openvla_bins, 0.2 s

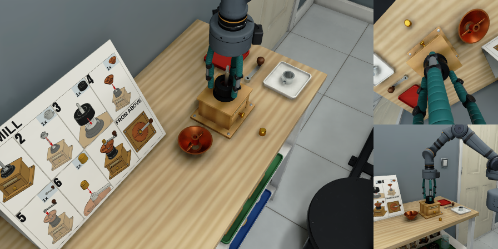R 103 -108 1014, 1 60 80, -50 69 -52, 63. Camera 864, -1 -61 -80

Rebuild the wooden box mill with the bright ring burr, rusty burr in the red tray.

128 127 127 128 158 168 134
